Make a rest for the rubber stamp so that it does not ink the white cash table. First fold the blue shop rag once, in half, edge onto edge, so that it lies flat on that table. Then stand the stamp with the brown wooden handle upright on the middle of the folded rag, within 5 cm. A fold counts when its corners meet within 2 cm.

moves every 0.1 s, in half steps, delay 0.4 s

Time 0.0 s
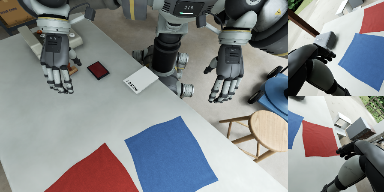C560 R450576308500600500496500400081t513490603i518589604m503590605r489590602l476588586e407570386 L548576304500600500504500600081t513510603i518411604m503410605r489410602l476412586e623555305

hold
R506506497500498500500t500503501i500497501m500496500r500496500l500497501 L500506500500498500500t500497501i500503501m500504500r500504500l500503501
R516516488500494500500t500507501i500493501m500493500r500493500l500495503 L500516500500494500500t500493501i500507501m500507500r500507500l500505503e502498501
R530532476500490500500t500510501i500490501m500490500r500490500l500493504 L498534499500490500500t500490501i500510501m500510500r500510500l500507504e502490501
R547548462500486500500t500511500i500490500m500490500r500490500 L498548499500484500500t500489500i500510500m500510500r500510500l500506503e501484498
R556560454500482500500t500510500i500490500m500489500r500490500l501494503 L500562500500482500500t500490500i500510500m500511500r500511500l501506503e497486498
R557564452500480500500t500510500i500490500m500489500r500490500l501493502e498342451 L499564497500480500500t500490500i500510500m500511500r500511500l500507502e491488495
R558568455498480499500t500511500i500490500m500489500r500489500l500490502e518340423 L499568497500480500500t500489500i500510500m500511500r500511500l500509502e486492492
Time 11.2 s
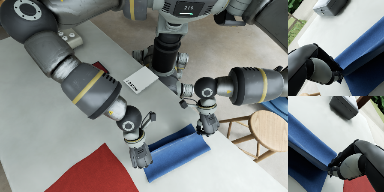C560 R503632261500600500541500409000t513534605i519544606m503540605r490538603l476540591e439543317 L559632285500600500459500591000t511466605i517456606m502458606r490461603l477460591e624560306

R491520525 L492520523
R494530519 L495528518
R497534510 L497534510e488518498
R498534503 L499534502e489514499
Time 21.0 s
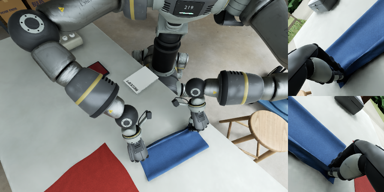C560 R501641266500600500541500409000t513532605i518542605m507541607r489539602l477540592e436550319 L555641291500600500459500591000t513467606i519457606m502462605r489461602l476460592e619567305

R502494501t500495500i500504500m499504500r500505500l501503499 L500494500t500505500i500496499m501496499r501495500l501496499
R502490501m500501500 L501490498t500501500
R500480500i500499500 L500480500i500501500
R500466500 L500466500
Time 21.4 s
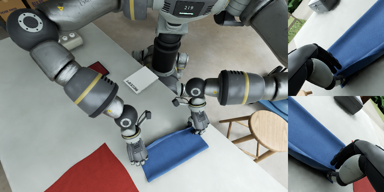C560 R500640265500600500541500409018t513525604i518555605m504555605r489554603l476556593e436550320 L555640291500600500459500591018t513476605i518444606m503446605r489447602l476443593e619566305

R500456500 L500456500
R500460500 L500462500e504474498
R500474500 L499474502
R500488500 L498488499
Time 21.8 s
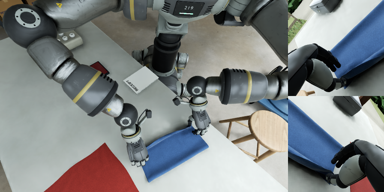C560 R500637265500600500541500409022t513522604i518557605m503557605r489557602l477559592e435548320 L555637291500600500459500591022t513478605i518443605m504443605r489443602l477441592e619565305

R500496500
hold
hold
R499504511501502498500 L493502508499500502500
